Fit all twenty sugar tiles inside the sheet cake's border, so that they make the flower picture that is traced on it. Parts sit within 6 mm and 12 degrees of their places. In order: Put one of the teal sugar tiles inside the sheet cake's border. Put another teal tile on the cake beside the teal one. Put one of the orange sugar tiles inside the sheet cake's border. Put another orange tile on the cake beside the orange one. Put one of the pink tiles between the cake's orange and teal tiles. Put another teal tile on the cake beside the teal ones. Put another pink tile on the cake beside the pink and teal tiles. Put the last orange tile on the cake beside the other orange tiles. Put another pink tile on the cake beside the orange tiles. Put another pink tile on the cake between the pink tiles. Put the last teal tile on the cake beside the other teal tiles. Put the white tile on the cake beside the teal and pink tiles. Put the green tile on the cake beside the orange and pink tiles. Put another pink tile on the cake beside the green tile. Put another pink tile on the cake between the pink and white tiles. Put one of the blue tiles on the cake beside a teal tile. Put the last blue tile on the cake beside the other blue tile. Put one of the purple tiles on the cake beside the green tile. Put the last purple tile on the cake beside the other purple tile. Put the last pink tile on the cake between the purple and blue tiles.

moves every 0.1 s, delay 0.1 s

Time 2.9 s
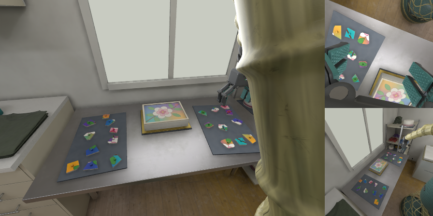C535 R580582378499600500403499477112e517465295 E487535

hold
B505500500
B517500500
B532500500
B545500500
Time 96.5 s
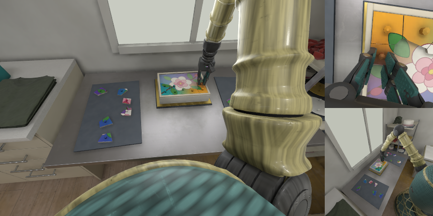C550 R563637419500600499400500509022e546480353 E468550

R498481500
R504472493501498500500
R515471482500494500500
R528479469500491500513
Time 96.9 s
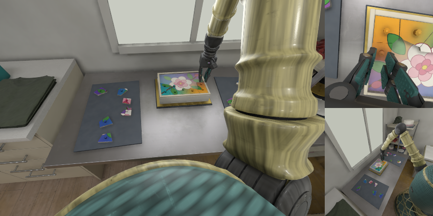C550 R564628417500600500400500507022e546476348 E468550

R537491460500488500500
R542498454500486500525
R543500452500485500500
R543499451500485499515
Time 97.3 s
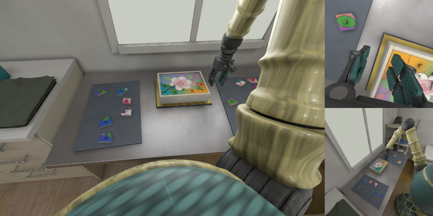C550 R580625400499600501401499489049e560468336 E468550

R544499452500485499500
R545500452499486499507
R544500452499486499500e525493474
R543500452499485499500e511493480
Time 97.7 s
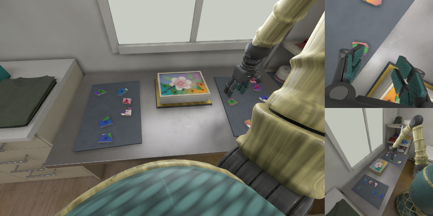C550 R598625380499600501405500467067e578464323 E468550

R543499452499485499500e505494485
R540508455499487499500e507500495
R535522463499489499500e513509509
R524532474499492499500e517516519
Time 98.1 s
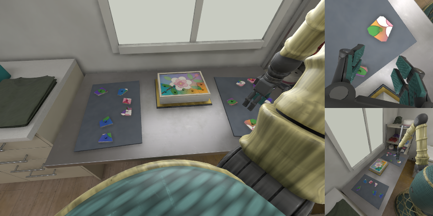C550 R614626363499600501413500450067e585462316 E468550

R513531488e516518522
R504522496e510514518
R500509498
hold
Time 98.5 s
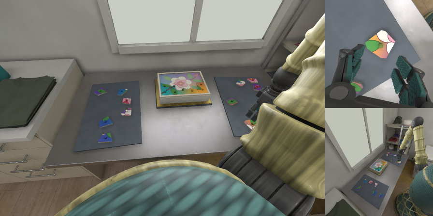C550 R620639355499600500417500444067e592468322 E468550

hold
R500500500
hold
hold
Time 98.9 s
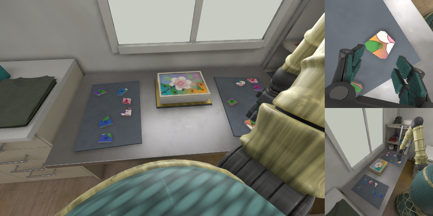C550 R620639355500600500417500445067e592469323 E468550

R500499500
R500500501
R500500500
hold
hold
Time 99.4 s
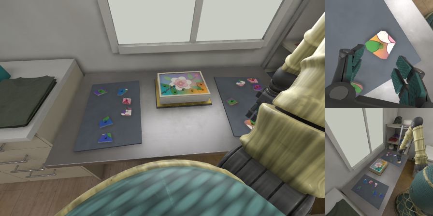C550 R620639355500600500417500445067e592469323 E468550

R501506498500500500463
R502515497
R502524497
R501527498
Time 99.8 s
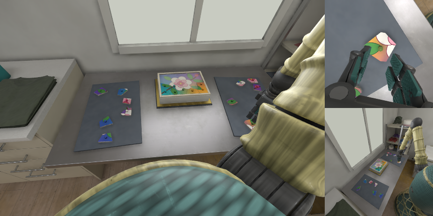C550 R621643355500600500417500445032e595471325 E468550

R500522499
R500515499
R499507499
hold
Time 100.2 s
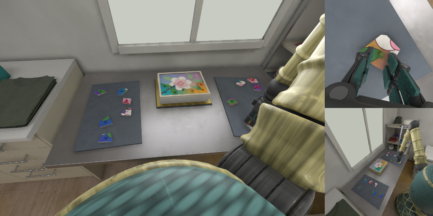C550 R621652354500600500417500445030e601478330 E468550

hold
R499499500500500500479
R500500500
hold
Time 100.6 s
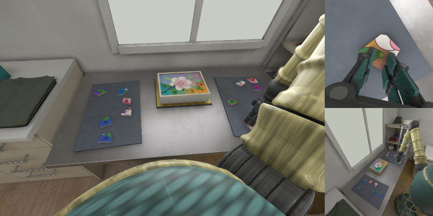C550 R621652354500600500417500445016e601478331 E468550

hold
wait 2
R499487500
R499471500
R496453502500502500500
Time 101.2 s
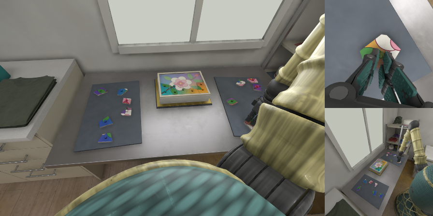C550 R621650354499600500417500445011e600477329 E468550

R490444506500506500500
R477448518500514500500e445471487
R464462530500523500500
R455481540500530500500
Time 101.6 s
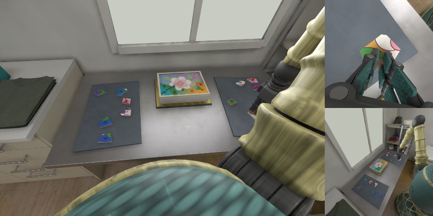C550 R616630358499600501411500454011e582463320 E468550

R453495545500534500500
R452501545500535501500
R450500544501534501500
R449499543501534500500e431518526
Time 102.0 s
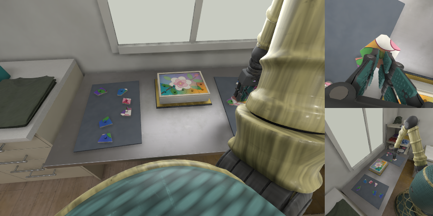C550 R600625373500600500400500493011e554464331 E468550

R448500545501535500500e426523524
R448501546501535501500e427527521
R450501545501535501500
R450501544501535501500
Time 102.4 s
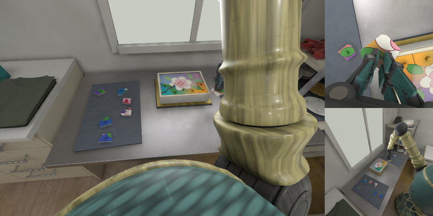C550 R576624395501600500412501548011e523473341 E468550

R451501543501534500500
R456505539501530500500e448535509
R464511532501525501500e461532510
R479518519501515501500
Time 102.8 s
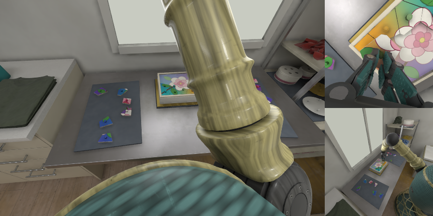C550 R557625413501600500444501583011e496488346 E468550

R492522508501507501500
R499515501
R501505500
hold
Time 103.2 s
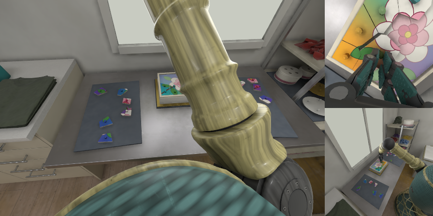C550 R550633418500600500457500590011e491495350 E468550

R501499499
hold
hold
hold
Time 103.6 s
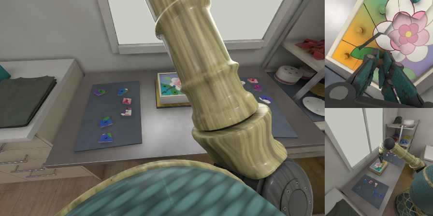C550 R551633418500600501457500590011e492495351 E468550

R500499499
hold
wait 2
R500501499
R500503498
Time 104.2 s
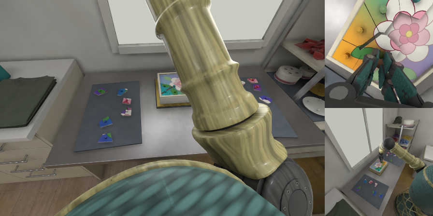C550 R551633418500600501457500590011e492495351 E468550

R500506498
R500508499
R500506498
R501503496
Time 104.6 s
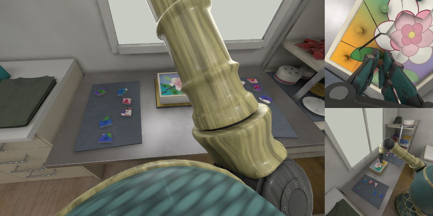C550 R551636417500600500457500590011e492496352 E468550

R501502496
R500502498
hold
hold
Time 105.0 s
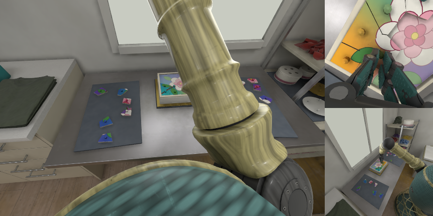C550 R552636416500600501457500590011e493496352 E468550

R500501500500500500510
hold
hold
hold
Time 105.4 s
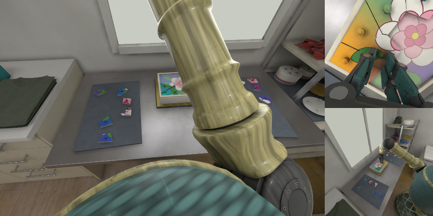C550 R552637416500600500457500590022e493496352 E468550

R499497499
R499488499
R502477500e493493489
R513472504500499500500e501491493
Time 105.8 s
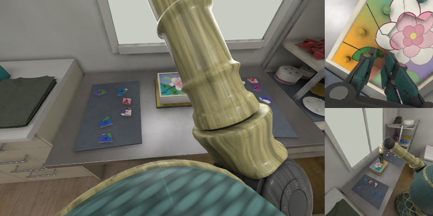C550 R552634416500600501457500590021e493495351 E468550

R527474508500497500513
R543485512500495500500
R554496515499493500525
R558500517499492500500e545505524
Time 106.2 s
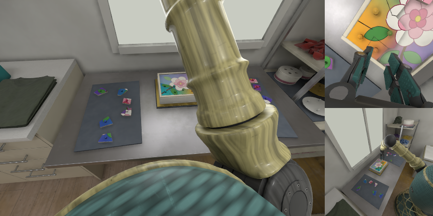C550 R565625420500600500452500588038e499491352 E468550

R560500518500492499515e545507522
R559500516501492499500e546507520
R560499516501493500507e548508519
R560499516500493500500
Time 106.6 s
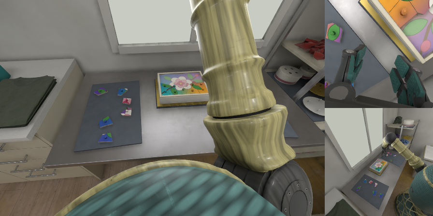C550 R588625426500600500443500582061e519493361 E468550

R560500517500493499500
R559500516501492499500
R559499516501492499500e547515512
R559499516501492499500e546518512
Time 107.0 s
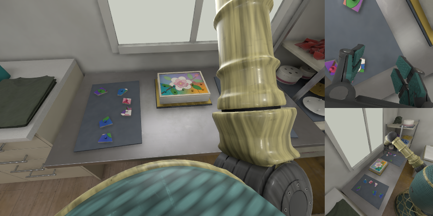C550 R617625434500600500433500575067e541498368 E468550

R558499517500493499500e546519510
R558499517500493500500e548520508
R558499516501493500500e548523507
R555500515501493499500e546524505
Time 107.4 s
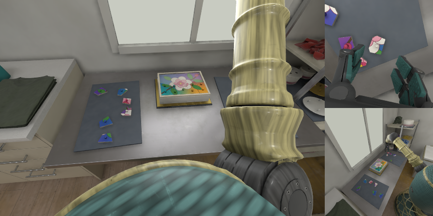C550 R642625442500600499426500567067e561507372 E468550

R550503514501493499500e543526504
R539509511501494500500e535526504
R527516508501496500500e527525504
R515520504501498499500
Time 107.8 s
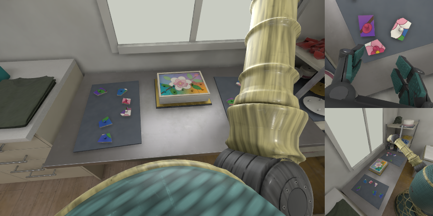C550 R661629447499600500420500560067e578518373 E468550

R506521501
R499516498
R495509497
R493501496
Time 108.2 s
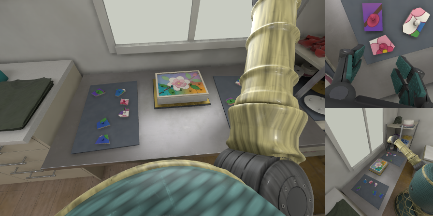C550 R661640445500600500419500559067e576522371 E468550

hold
R491493497
hold
R492499499500499500463
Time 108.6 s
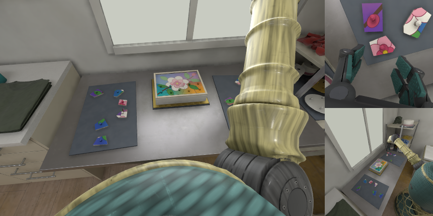C551 R657639443500600501419500559067e570518368 E468550

R495509499
R497519500
R499528501
R501532501
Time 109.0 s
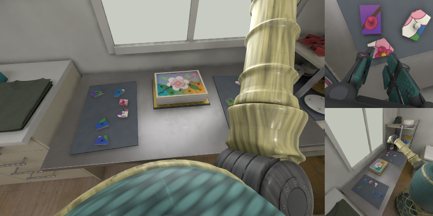C550 R658642443500600501419500559030e572519370 E468550

R502528501500500500500
R502521501
R501513501
R500507501
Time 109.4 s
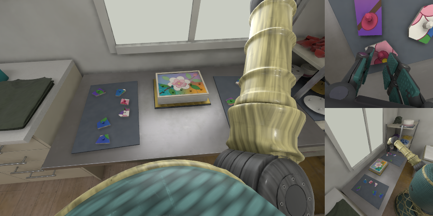C550 R662651445501600500419500559030e580527374 E468550

hold
R498501500500500500479
hold
hold
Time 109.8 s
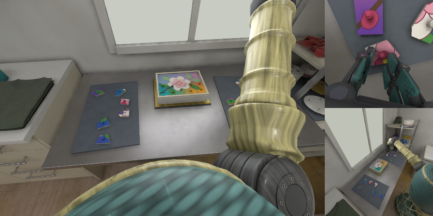C550 R662653445500600500419500559024e580529374 E468550

hold
hold
hold
hold
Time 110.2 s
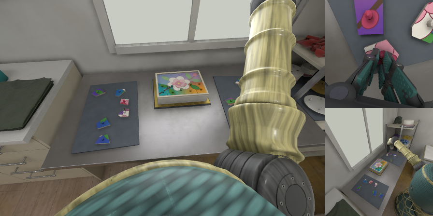C550 R661653445500600500419500559011e579529374 E468550

hold
R495499499
R494499499
R494499499
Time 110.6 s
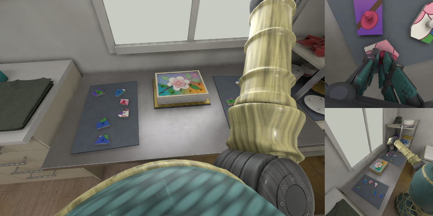C550 R660652444500600500419500559011e578528373 E468550

R496500499
hold
hold
R498488500
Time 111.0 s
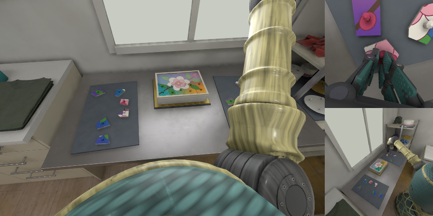C550 R659652444500600500419500559011e577527373 E468550

R497473500e510511501
R492456499e504500499
R485446497e499492497
R468450494500499500500e490487496
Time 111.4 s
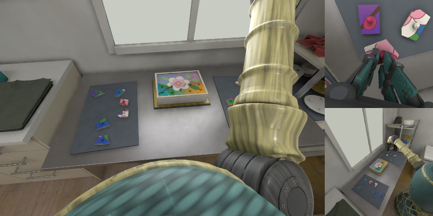C550 R658642444500600501419500559011e573520371 E468550

R451461490e481487498
R438478488e476492501
R433491487499499500500e475497503
R432499486e476502505
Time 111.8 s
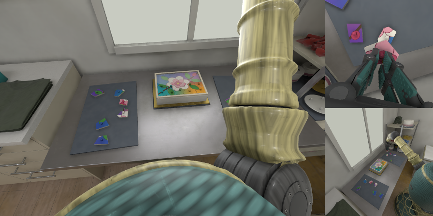C551 R637625439501600501419500558011e556503365 E468550

R434502487499499501500e478503504
R436504488499498501500e478502502
R438505489e476500500
R439507491499499501500e472498498
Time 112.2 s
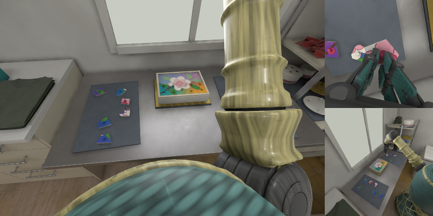C550 R613623435501600501417500556011e543495365 E468550

R442508491e467495494
R445509491499499502500e463491489
R441504487
R436497484500499500500
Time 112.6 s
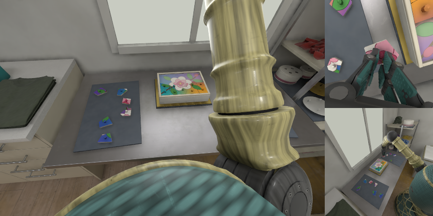C550 R589626432500600500417500555011e529493362 E468550

R432495483
R432496485500499500500e457495481
R435499486e458497481
R439502488499499501500e460497479
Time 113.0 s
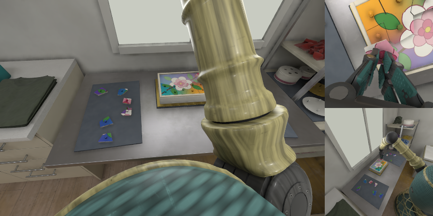C550 R562624427501600501416500554011e512488354 E468550

R441503488e462498478
R445504487500499501500e467500481
R454508488
R473516494
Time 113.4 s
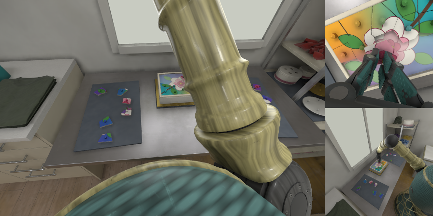C550 R537626421501600501415500553011e494488345 E468550

R490522499
R499516500
hold
hold
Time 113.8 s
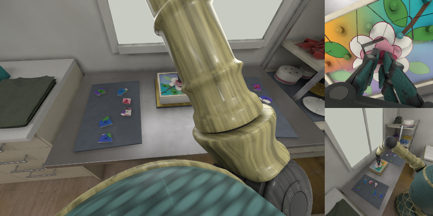C550 R532633420500600500415500553011e491490346 E468550

hold
R501500500
hold
R502499500
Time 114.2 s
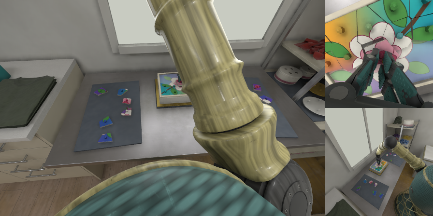C550 R532633420500600500415500553011e491490346 E468550

R503499500
R503500500
hold
hold
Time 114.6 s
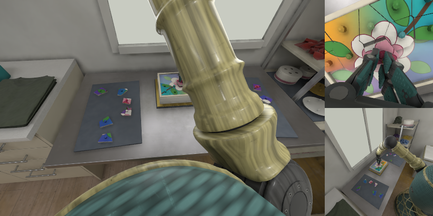C550 R533633420500600500415500553011e492490347 E468550

hold
R501501500
R501502500
R501505500
R500506499
R500505497
